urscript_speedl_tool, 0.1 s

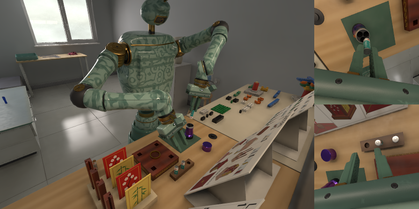R 102 417 466, 44 88 -16, -72 24 -65, 30. L 188 359 672, -19 97 -15, -97 -21 -15, 13. Base. Camera 533, 0 45 89, 100 -1 0

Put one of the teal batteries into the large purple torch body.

speedl(in_tool([-0.025, 0.037, 0.068, -0.68, 0.05, -0.10]), a=5) # right
rq_move(186) # right
speedl(in_tool([-0.012, 0.014, 0.054, 0.57, -0.30, -0.27]), a=5) # left
rq_move(255) # left
set_base([0.000, 0.000, 0.00])
